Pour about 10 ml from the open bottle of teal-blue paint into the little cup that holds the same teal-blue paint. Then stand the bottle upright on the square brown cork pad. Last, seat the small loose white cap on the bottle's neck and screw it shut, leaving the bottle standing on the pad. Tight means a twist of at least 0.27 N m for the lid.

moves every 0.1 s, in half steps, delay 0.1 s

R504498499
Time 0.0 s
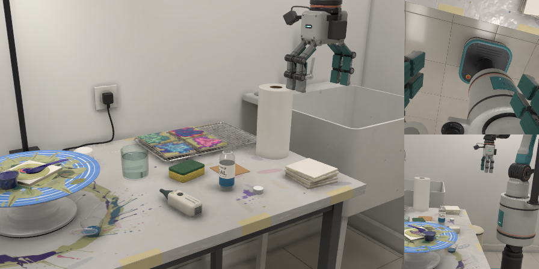C518 R561549486500600500585500553120e666450442

R502502506497502499500
R497508516495504498460
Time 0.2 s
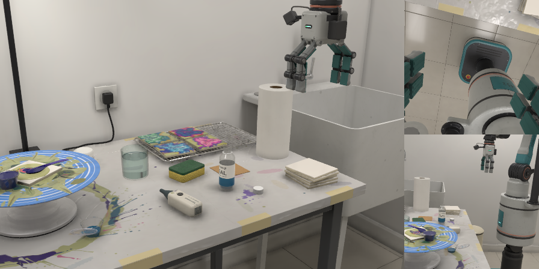C518 R561550487501600499585500552120e665450442

R491518535489510498460
R484532552482516498466
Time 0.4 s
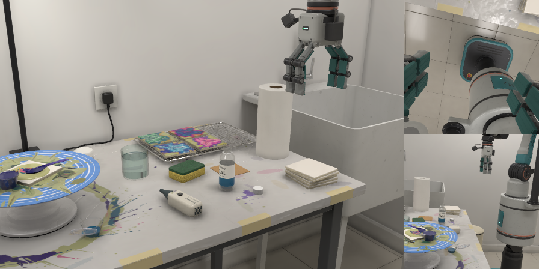C518 R559552490501600495587501549089e659449443

R478544569476520498500
R472554582472522499500
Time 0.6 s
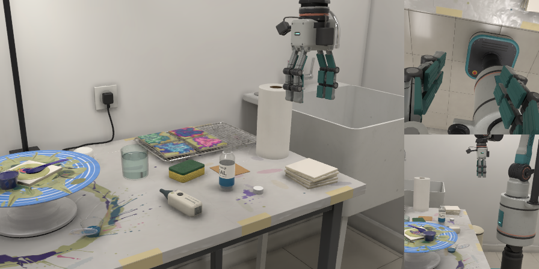C518 R557557497501599486591505542078e648447448

R467560588475524500500
R462564585481526500500
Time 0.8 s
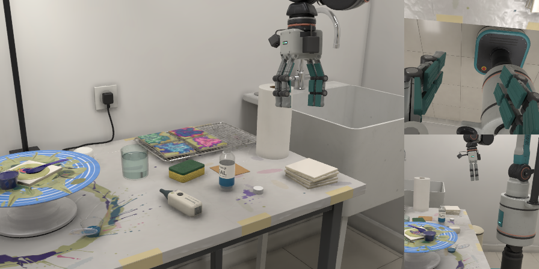C518 R553564507500597475594509533078e635448458

R454566575492526501500
R444566564504524499500
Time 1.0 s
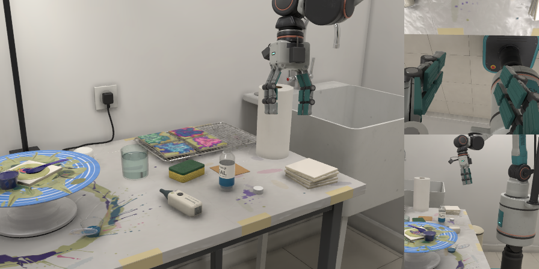C518 R548572516497596471597510523078e624450468

R434564549520524495500
R427560532533524492500
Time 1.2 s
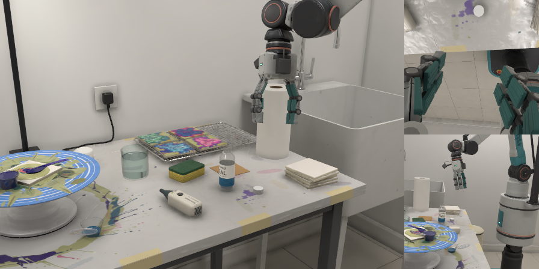C518 R540580522496597477599507514078e616453474

R426554513550522491500
R428548500563520493500
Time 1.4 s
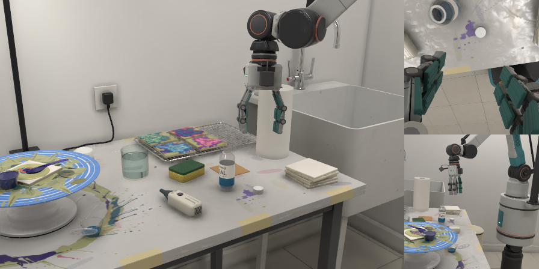C518 R532587524499600494600501506078e609455475

R435540489568518495500
R444538486571516498500
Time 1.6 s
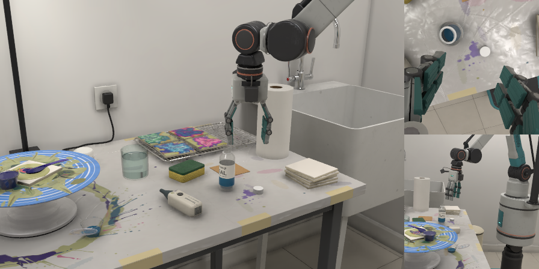C518 R524592524503598519600498499078e602457472

R455540486574514499500
R463544490573514497500
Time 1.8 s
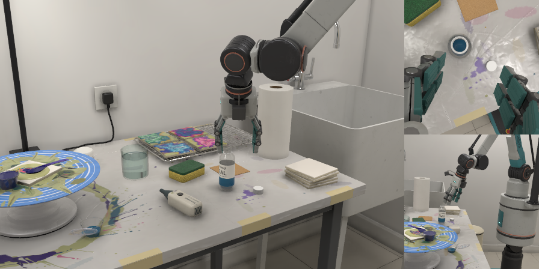C518 R519597523505589545600498492078e592462469

R473544495566512496500
R481542500557510495500
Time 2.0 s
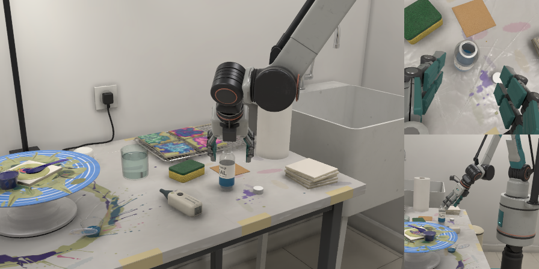C518 R516603522509575565599499487078e579470466

R491534503543508495500
R497522503528506496500
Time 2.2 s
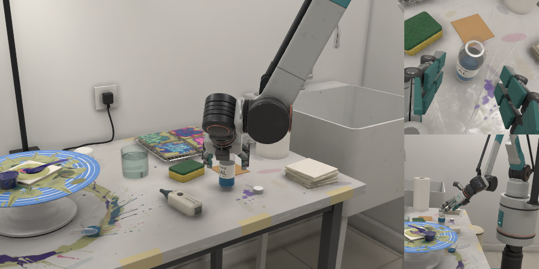C518 R514608523513563577599500484078e569479464

R501510502515504499500
R503500501506500500500
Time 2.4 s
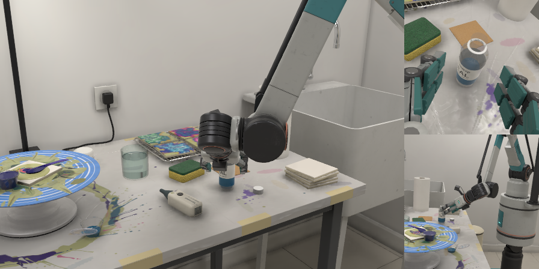C518 R514609523514558580598500482078e565483463

hold
R502496499
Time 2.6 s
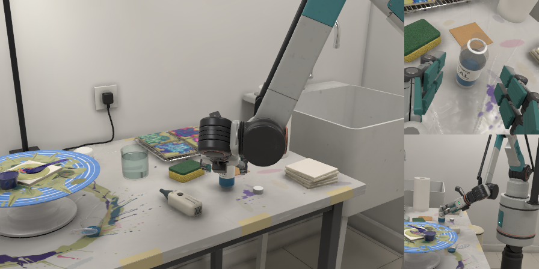C518 R514609523514557581598500483078e565483463

hold
hold
hold
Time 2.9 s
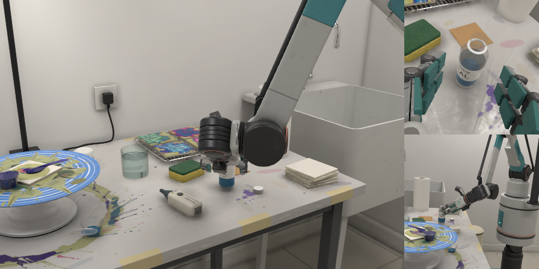C518 R514609523514557581598500483078e565483463

R504494499
hold
hold
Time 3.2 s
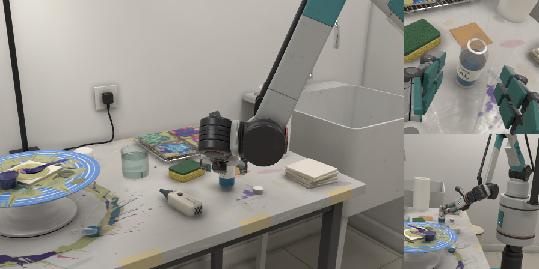C518 R514609523514557581598500483078e565483463

hold
R505502507
R505508515
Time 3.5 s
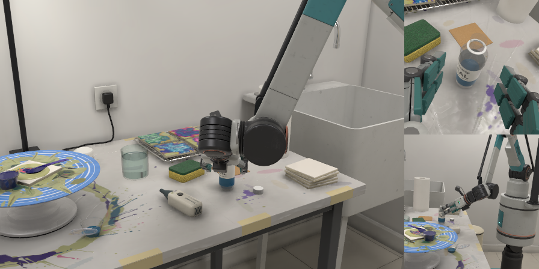C518 R514609523514557581598500483078e565483464

R506518528
R507524538500500500486
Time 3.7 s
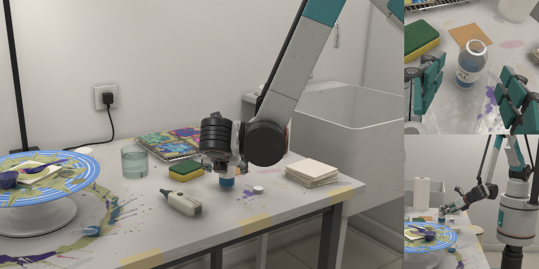C518 R515611526514557581598500483078e564485466

R508526540
R509526537
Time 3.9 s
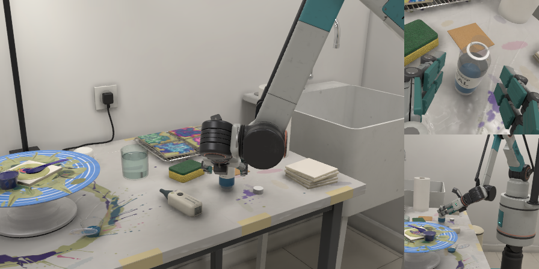C518 R515614530514557581598500483073e562487469

R508520529
R505512520
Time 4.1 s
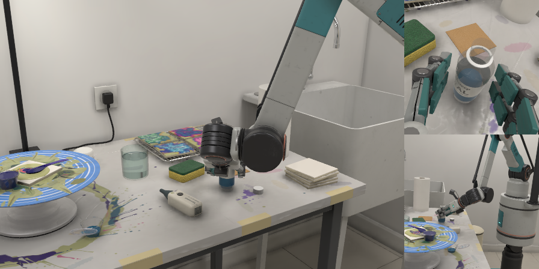C518 R516617534514557581598500483064e561490471

R503504509
hold
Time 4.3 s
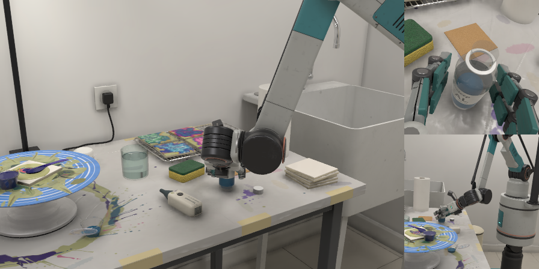C518 R516619536514557581598500483064e560491472

hold
R502496499500500500474
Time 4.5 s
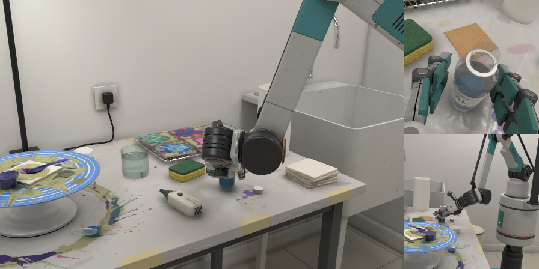C518 R516619536514557581598500483064e560491472

hold
hold
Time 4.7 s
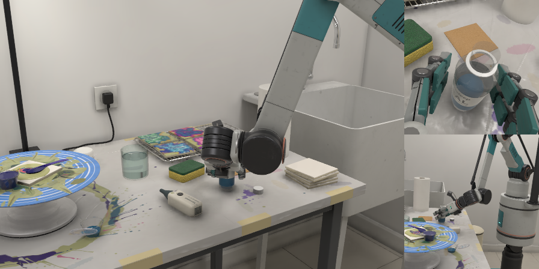C518 R516619536514557581598500483059e560490472

hold
hold
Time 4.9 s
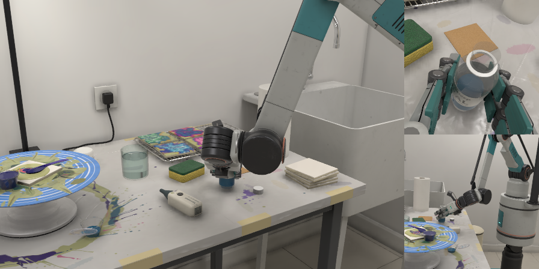C518 R516619536514557581598500483041e560490472

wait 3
R501490497
R501480496498500501500
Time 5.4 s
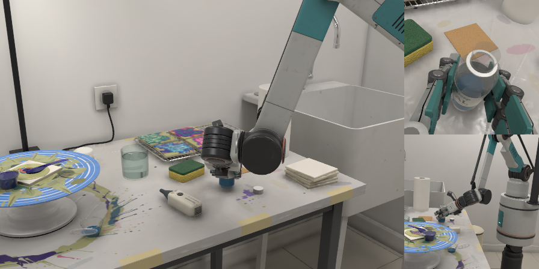C518 R516618536514557581598500483041e561490472

R491466486492496503500
R478456474488490502500
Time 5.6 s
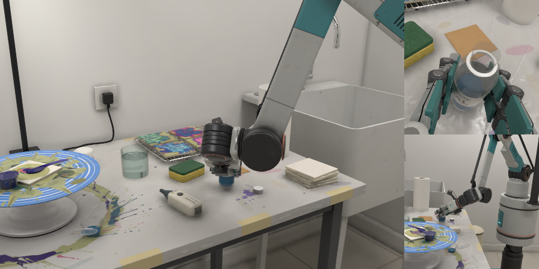C518 R515615535513559580599500484041e563487471

R461450455480482503500
R445450441472476504500
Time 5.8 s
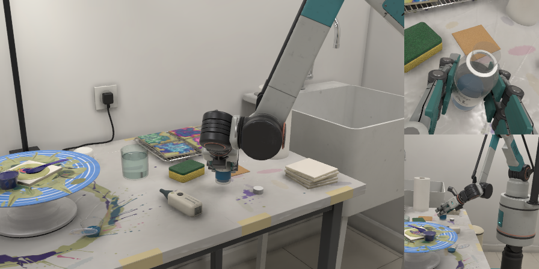C518 R510610530508565576599500490041e568480468

R435454430465470504500
R428462422462466505500
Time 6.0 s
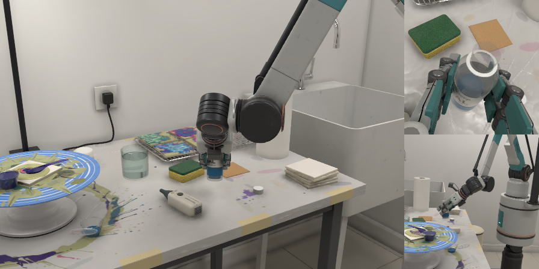C518 R503605523500574567600500501041e575474466

R423472415459464504500
R423482413457464505500
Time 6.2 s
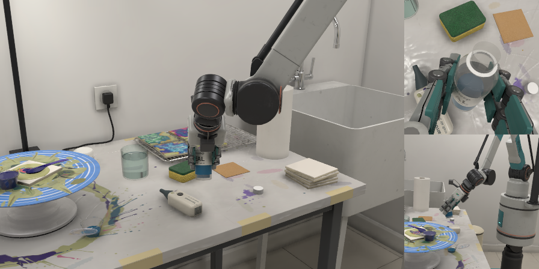C518 R495602513491584554599502513041e579470464

R423494413455462503500
R423502413453460504500
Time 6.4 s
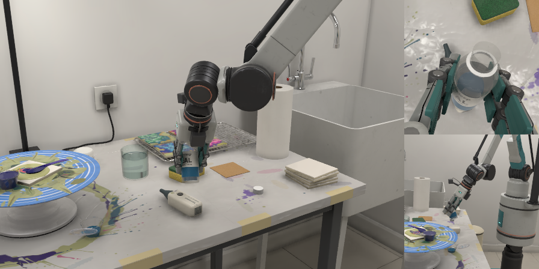C518 R486602504484591538596506526041e580468464

R423512413453462506500
R423518413455462505500
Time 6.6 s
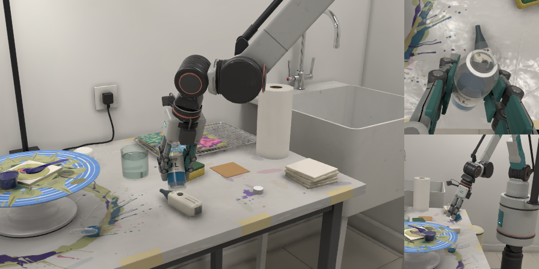C518 R477603494478596519592513538041e579470465

R424524412455462503500
R425526414453462504500
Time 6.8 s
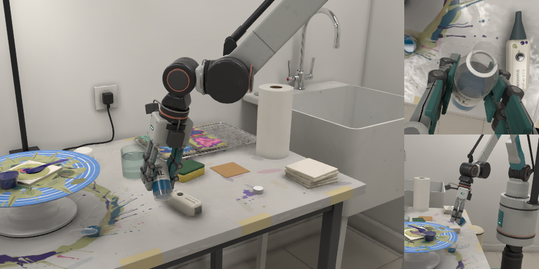C518 R469606484476597499585521548041e574474466

R426528416453460506500
R428528417455462505500
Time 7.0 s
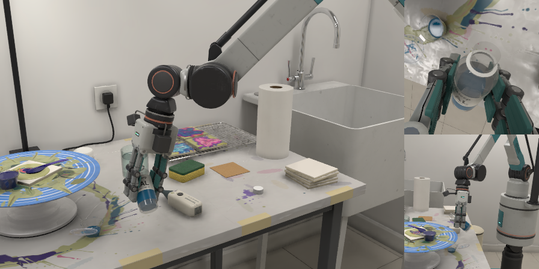C518 R460609475476595479577531555041e567481468

R436526421456466503500
R444522433458468500500
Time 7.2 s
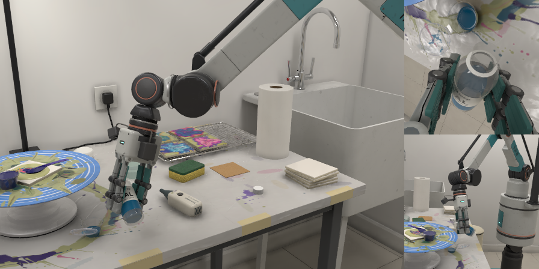C518 R453612466480590461570541559041e560490470

R460514453463476498500
R477508470471486497500
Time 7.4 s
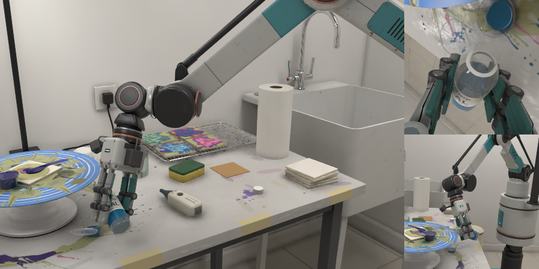C518 R448614461485584448564548559041e555499471

R492500484482494498500
R498498494490498497500
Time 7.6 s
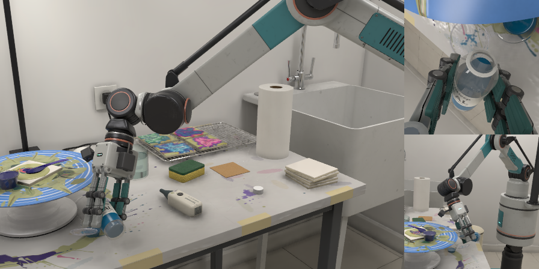C518 R446615459488580441563552557041e553503473

hold
hold
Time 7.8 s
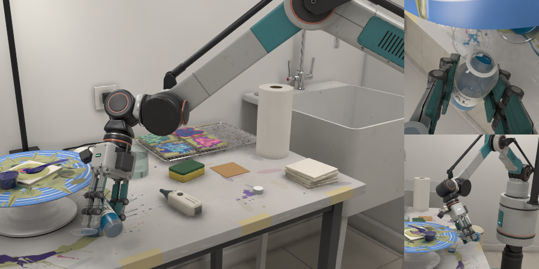C518 R446615458488579440564552557041e552504473

hold
hold
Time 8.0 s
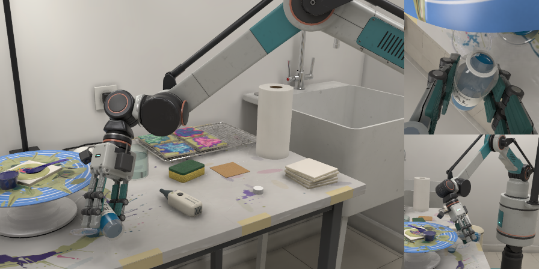C518 R446615458488579440564552557041e552504473

hold
hold
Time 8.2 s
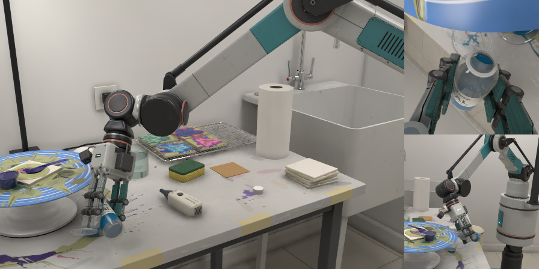C518 R446615458488579440564552557041e552504473

hold
hold
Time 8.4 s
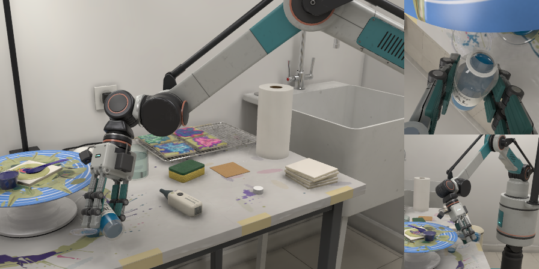C518 R446615458488579440564552557041e552504473

hold
R504494499497500499500
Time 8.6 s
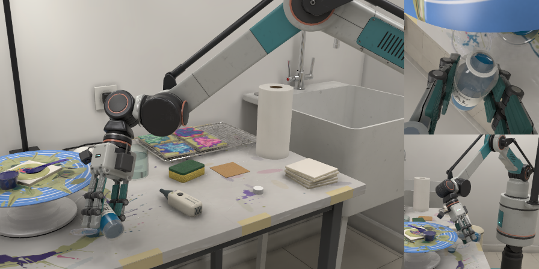C518 R446615458488579440564552557041e552504473

R504492499492500494500
R502492499483500489500
